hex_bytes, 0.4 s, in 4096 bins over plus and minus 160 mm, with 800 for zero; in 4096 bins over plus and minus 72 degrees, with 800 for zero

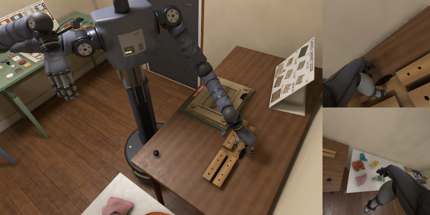R -376 489 607, 0 100 0, 38 0 -93, 96, tips 15 -12 123, 21 106 124, 4 106 125, -13 107 122, -28 104 102. L 311 1008 618, 0 100 0, -81 0 59, 47, tips 16 -7 125, 15 -94 127, 6 -44 74, -10 -41 66, -22 -39 60. Base. Camera 1052, -8 72 68, 99 11 0

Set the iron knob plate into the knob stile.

8008008008008008000008008008008008008008008008008008008008008008008008008008008008003C37F48457F27F67BA7E3800800800800800800800800800800800800
